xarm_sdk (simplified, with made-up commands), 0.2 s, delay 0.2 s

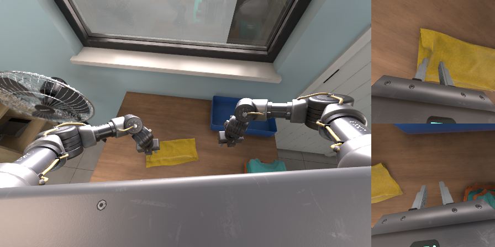R 389 -231 100, 0 0 -100, 1 -100 0, 31. L 392 171 34, 1 0 -100, 8 -100 0, 28. Base. Camera 115 -4 855, 48 -3 -88, -6 -100 0
right.set_servo_cartesian([388.9, -231.1, 99.6, -179.9, 0.0, 0.3])
right.set_gripper_position(239)
left.set_servo_cartesian([392.5, 170.9, 33.8, 179.8, -0.3, 4.8])
left.set_gripper_position(216)
base.move(0.0, 0.0, 0.0)

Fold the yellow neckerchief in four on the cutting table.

right.set_servo_cartesian([389.7, -172.7, 95.0, -179.9, 0.1, 0.8])
right.set_gripper_position(262)
left.set_servo_cartesian([386.8, 194.3, 62.9, 179.8, -0.1, -1.6])
